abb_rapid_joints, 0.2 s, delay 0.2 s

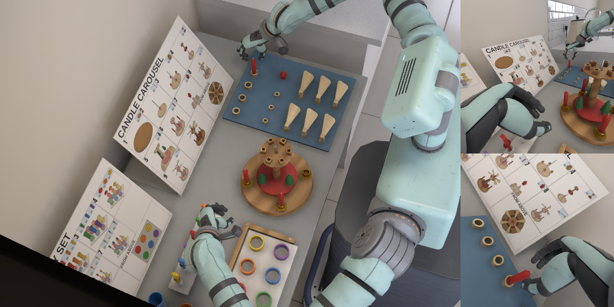R joints 64 75 -80 92 77 -36 41, 549 -339 901, 0 -1 -100, 97 26 0, 29, tips 13 18 105, 18 60 105, 3 60 105. L joints 35 72 -36 110 125 -57 21, 424 198 991, -34 -51 -79, -84 55 1, 16, tips 13 -25 105, 18 -54 105, 3 -53 105. Torso joints 289. Base. Camera 105 699 2453, 23 -41 -89, -93 -35 -8
T_ROB_R: MoveAbsJ [64.3,74.6,-80.3,92.4,77.0,-36.3,40.6], vmax, fine, tool0;
T_ROB_R: g_MoveTo 29.2;
T_ROB_R: Set_thumb [12.8,18.4,104.8];
T_ROB_R: Set_index [18.1,60.0,105.4];
T_ROB_R: Set_middle [3.2,60.5,105.2];
T_ROB_L: MoveAbsJ [35.1,72.4,-35.7,109.8,124.9,-56.9,21.0], vmax, fine, tool0;
T_ROB_L: g_MoveTo 16.2;
T_ROB_L: Set_thumb [12.8,-24.8,104.8];
T_ROB_L: Set_index [17.7,-53.7,105.3];
T_ROB_L: Set_middle [3.3,-53.5,105.0];
Set_torso [288.9];
Set_base [0.0,0.0,0.0];

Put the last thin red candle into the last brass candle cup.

T_ROB_R: MoveAbsJ [59.6,70.1,-80.3,87.2,71.8,-31.3,40.1], vmax, fine, tool0;
T_ROB_R: g_MoveTo 29.5;
T_ROB_R: Set_thumb [12.9,18.2,104.8];
T_ROB_R: Set_index [18.1,60.1,105.4];
T_ROB_R: Set_middle [3.2,60.6,105.2];
T_ROB_L: g_MoveTo 16.6;
T_ROB_L: Set_index [17.7,-53.1,105.8];
T_ROB_L: Set_middle [3.3,-53.4,104.9];
Set_base [0.1,0.0,0.0];
